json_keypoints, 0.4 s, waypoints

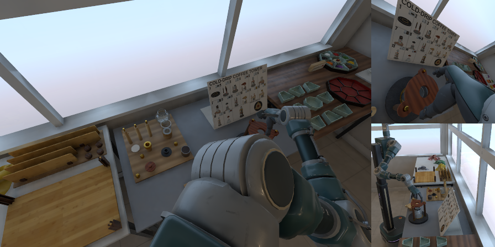R -26 -651 217, -3 1 -100, 34 -94 -2, 96, tips 15 -11 123, 24 105 125, 6 106 125, -10 40 67, -21 39 60. Base. Head -61 53. Camera 83 -71 844, 29 -53 -80, -88 -48 0
{"arm": {"points": [-22.2, -652.7, 336.9, -45.8, -596.7, 218.3, -6.1, -705.7, 215.7], "thumb": [15.4, -10.7, 123.3], "index": [23.7, 104.8, 124.5], "middle": [6.1, 106.0, 125.4], "ring": [-9.7, 39.8, 67.3], "little": [-21.3, 38.5, 60.1]}, "base": [0.0, 0.0, 0.000], "head": [-1.070, 0.921]}

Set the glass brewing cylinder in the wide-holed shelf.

{"arm": {"points": [33.4, -634.0, 350.1, 13.4, -587.8, 231.2, 45.9, -677.1, 229.1], "thumb": [14.9, 3.6, 124.2], "index": [23.6, 90.5, 125.4], "middle": [6.0, 93.5, 125.4], "ring": [-9.8, 39.8, 65.9], "little": [-21.3, 38.8, 60.0]}, "base": [0.0, -0.1, 0.000], "head": [-1.069, 0.921]}
